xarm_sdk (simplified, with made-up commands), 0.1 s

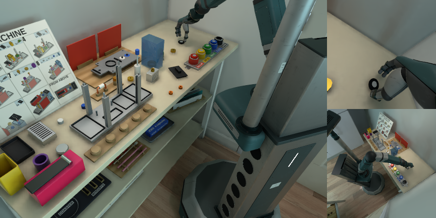R 663 118 880, 2 1 -100, 99 17 2, 51, tips 15 14 125, 24 79 125, 6 80 126. Base. Camera -496 670 1471, 69 -29 -66, -33 -94 7
arm.set_servo_cartesian([663.5, 118.1, 880.5, 178.7, -0.1, 99.5])
arm.set_gripper_position(448)
arm.move_thumb(14.9, 14.0, 124.6)
arm.move_index(23.9, 79.5, 125.5)
arm.move_middle(6.0, 79.7, 125.6)
base.move(0.0, 0.0, 0.0)

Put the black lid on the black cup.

arm.set_servo_cartesian([663.5, 118.3, 869.4, 178.7, -0.1, 99.5])
arm.set_gripper_position(445)
arm.move_thumb(14.8, 13.9, 124.7)
arm.move_index(23.9, 78.9, 125.5)
arm.move_middle(6.0, 79.3, 125.5)
